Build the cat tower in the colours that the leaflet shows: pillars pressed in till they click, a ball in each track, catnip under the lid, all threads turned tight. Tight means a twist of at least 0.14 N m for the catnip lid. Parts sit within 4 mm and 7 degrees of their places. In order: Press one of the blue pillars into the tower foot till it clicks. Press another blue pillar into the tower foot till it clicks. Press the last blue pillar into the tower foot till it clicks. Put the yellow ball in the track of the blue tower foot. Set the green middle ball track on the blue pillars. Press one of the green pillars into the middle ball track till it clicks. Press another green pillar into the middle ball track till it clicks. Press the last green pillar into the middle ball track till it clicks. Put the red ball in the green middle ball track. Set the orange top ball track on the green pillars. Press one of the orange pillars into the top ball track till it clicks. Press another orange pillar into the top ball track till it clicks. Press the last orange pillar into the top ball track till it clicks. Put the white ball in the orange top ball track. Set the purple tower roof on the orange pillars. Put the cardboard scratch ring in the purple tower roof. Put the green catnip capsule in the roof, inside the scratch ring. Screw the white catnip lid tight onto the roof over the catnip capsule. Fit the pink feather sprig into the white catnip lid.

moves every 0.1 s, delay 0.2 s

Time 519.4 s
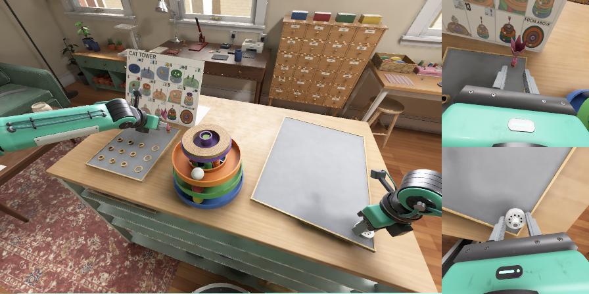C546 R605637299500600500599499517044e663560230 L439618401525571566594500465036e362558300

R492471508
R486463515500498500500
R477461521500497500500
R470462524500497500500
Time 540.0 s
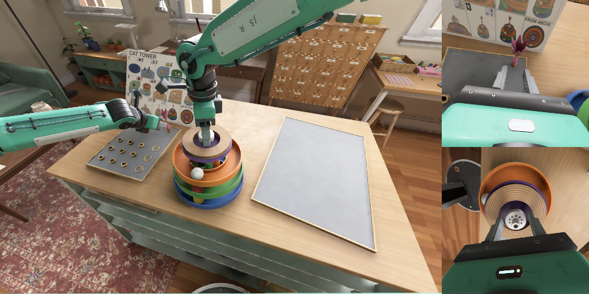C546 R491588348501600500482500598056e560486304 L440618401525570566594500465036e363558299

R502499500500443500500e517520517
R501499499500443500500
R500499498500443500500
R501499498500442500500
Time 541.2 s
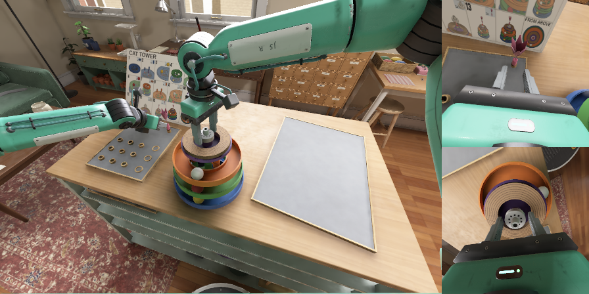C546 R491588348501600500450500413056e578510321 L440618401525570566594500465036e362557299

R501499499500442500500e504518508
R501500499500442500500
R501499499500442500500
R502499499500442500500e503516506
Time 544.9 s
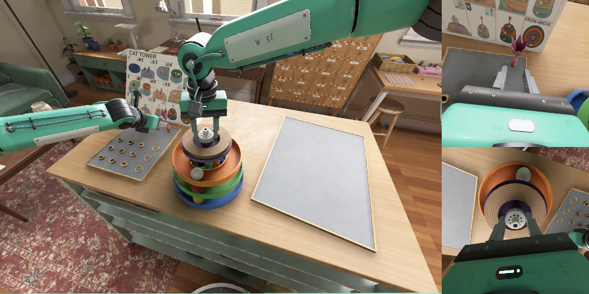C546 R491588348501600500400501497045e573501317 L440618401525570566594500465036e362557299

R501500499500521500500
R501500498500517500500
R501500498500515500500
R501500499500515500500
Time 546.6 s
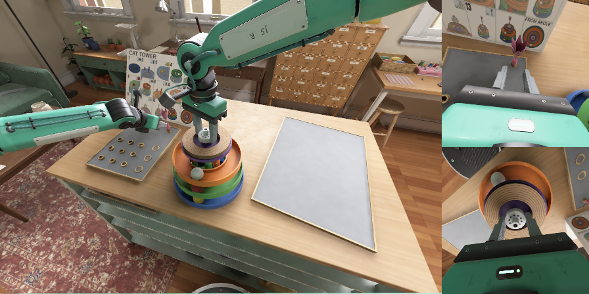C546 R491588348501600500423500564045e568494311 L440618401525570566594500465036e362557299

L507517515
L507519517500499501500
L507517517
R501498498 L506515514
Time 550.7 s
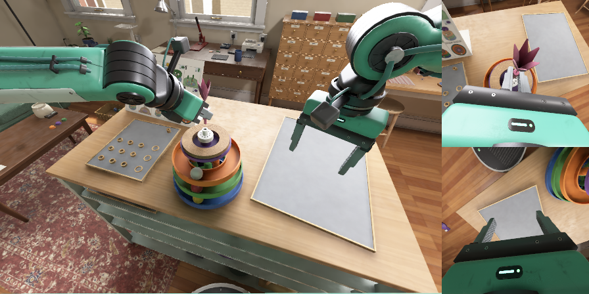C546 R551572313501600500423500564091e634500275 L493569348548571552572503430012e375528307

hold
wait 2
L499500499
R499499499
L499500499
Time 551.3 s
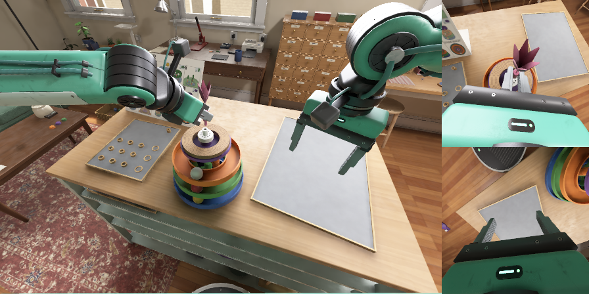C546 R551572313501600500423500564091e634500275 L493569348548571552572503430012e375529307

hold
hold
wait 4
L499504500499500499500
L498509500498500498500
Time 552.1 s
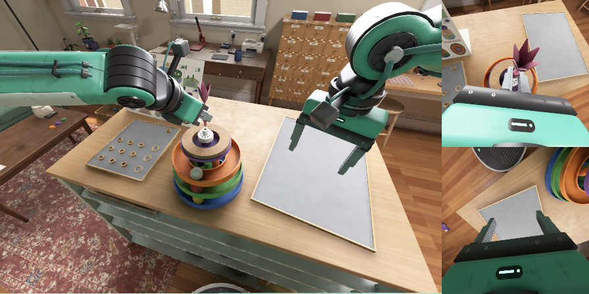C546 R551572313501600500423500564091e634500275 L493570348548571552572502430012e375529307

L498511500
L498509500
L500509499
L500509498
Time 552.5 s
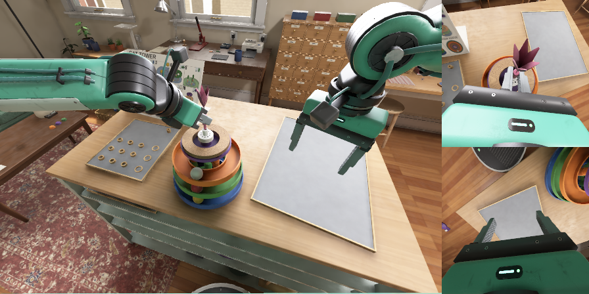C546 R551572313501600500423500564091e634500275 L492573348549571550572500430012e374532307

L500509498
L500508499e499502501
L500505499
hold
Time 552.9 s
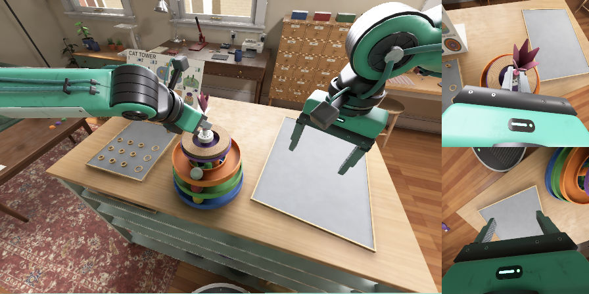C546 R551572313501600500423500564091e634500275 L492577348549571550572500430012e373534307

hold
hold
L500499499500500500500
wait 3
L500499499500500500519
hold
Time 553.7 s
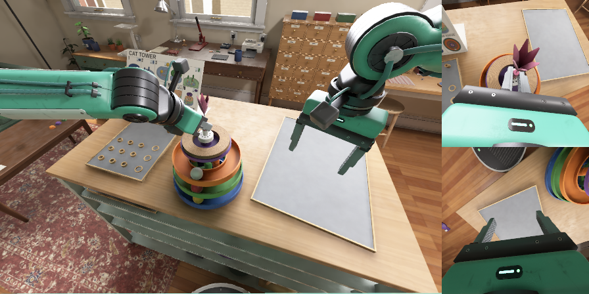C546 R551572313501600500423500564091e634500276 L492578348549571550572500430012e373534307

hold
hold
L498497497
L493491492
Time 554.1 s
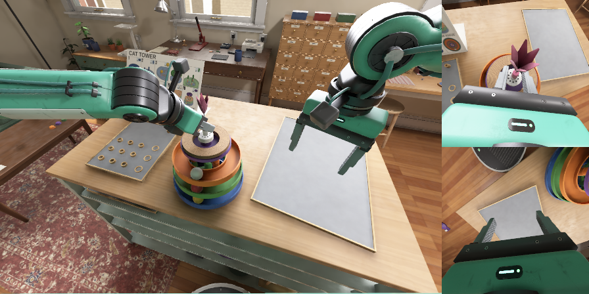C546 R551572313501600500423500564091e634500275 L492578348549571550572500430031e373534307

L487482486
L481473479
L477467476
L476465474
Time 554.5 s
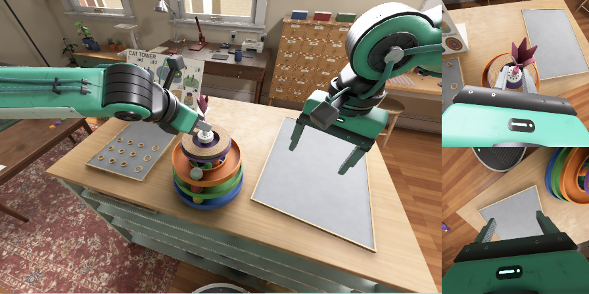C546 R551572313501600500423500564091e634500275 L490575346549571550572500430031e371533304

L477465475500500500540e479490470
L478467477499500500540e481490470
L480470479499500500539
L483475482
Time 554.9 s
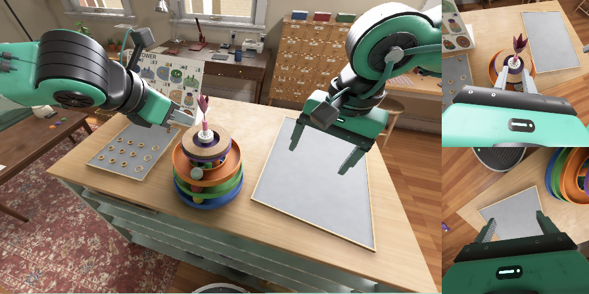C546 R551572313501600500423500564091e634500276 L480561336549571551572500430041e362529293

L487480485
L491486490
L495491494
L498496497
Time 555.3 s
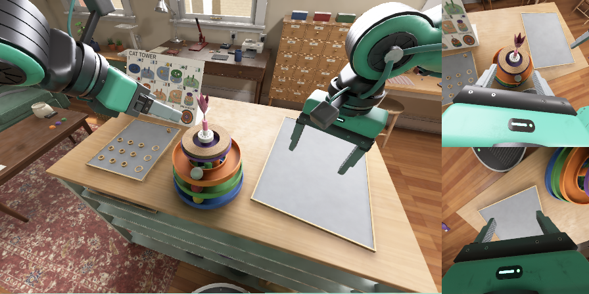C545 R551572313501600500423500564091e634500276 L473550329549571550572500430080e356527283

hold
hold
hold
hold
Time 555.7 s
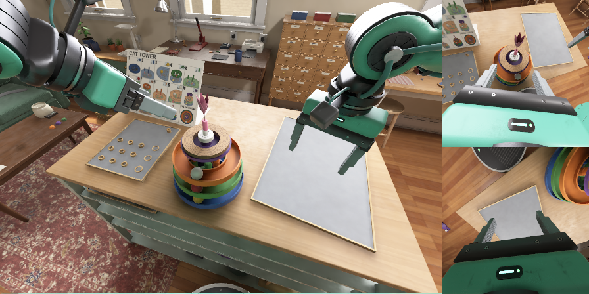C546 R551572313501600500423500564091e634500276 L471548327549571550572500430080e355527281

hold
hold
hold
hold
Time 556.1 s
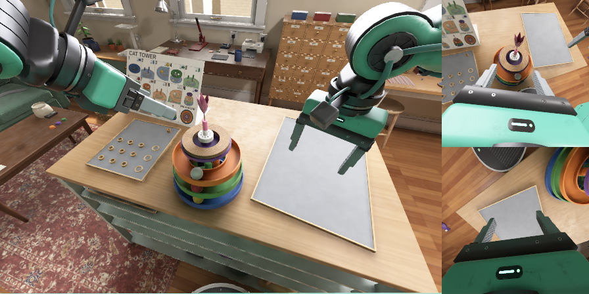C546 R551572313501600500423500564091e634500276 L471548327549571550572500430080e355527281

hold
hold
hold
hold
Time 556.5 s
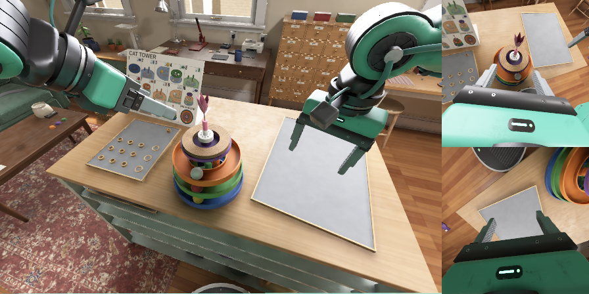C546 R551572313501600500423500564091e634500276 L471548327549571550572500430080e355527281

done
